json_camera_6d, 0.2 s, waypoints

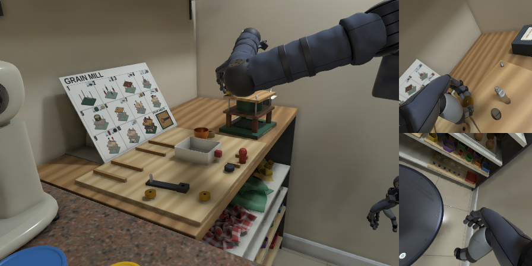R 791 405 1223, 25 97 6, -60 11 79, 60, tips 15 9 125, 21 84 126, 4 85 125, -12 85 122, -28 87 109. L 117 -167 1119, 1 94 34, 64 26 -72, 20, tips 17 -30 124, 24 -65 125, 6 -64 125, -9 -41 62, -21 -40 56. Camera 1308, -1 -94 -35
{"right": {"position": [0.791, 0.405, 1.223], "rotation": [-0.759, 0.238, -0.607, -0.600, 0.108, 0.793], "gripper": 0.060, "thumb": [0.015, 0.009, 0.125], "index": [0.021, 0.084, 0.126], "middle": [0.004, 0.085, 0.125], "ring": [-0.012, 0.085, 0.122], "little": [-0.028, 0.087, 0.109]}, "left": {"position": [0.117, -0.167, 1.119], "rotation": [0.770, -0.226, 0.597, 0.638, 0.259, -0.725], "gripper": 0.020, "thumb": [0.017, -0.030, 0.124], "index": [0.024, -0.065, 0.125], "middle": [0.006, -0.064, 0.125], "ring": [-0.009, -0.041, 0.062], "little": [-0.021, -0.040, 0.056]}}

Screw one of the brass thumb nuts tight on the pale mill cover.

{"right": {"position": [0.791, 0.405, 1.224], "rotation": [-0.759, 0.237, -0.607, -0.600, 0.109, 0.793], "gripper": 0.060, "thumb": [0.015, 0.009, 0.125], "index": [0.021, 0.084, 0.126], "middle": [0.004, 0.084, 0.125], "ring": [-0.012, 0.085, 0.122], "little": [-0.027, 0.087, 0.109]}, "left": {"position": [0.117, -0.166, 1.119], "rotation": [0.976, -0.089, 0.201, 0.219, 0.334, -0.917], "gripper": 0.005, "thumb": [0.017, -0.047, 0.119], "index": [0.022, -0.056, 0.122], "middle": [0.006, -0.056, 0.122], "ring": [-0.009, -0.040, 0.059], "little": [-0.020, -0.041, 0.054]}}
